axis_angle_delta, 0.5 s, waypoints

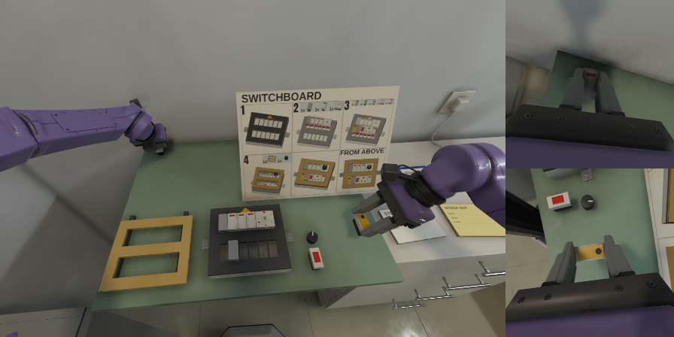R 351 -271 96, 1 50 -87, 100 0 1, 44. L 708 285 37, 54 8 -84, 14 -99 0, 22. Base. Camera 128 -5 553, 65 -4 -76, -6 -100 0

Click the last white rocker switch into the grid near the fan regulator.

right position: 0.0 0.0 0.0; gripper: 3.4
left position: -1.5 -1.5 6.2; rotation: -0.17 -0.23 -0.96 0.2; gripper: 0.1
base: 0.0 0.0 0.0
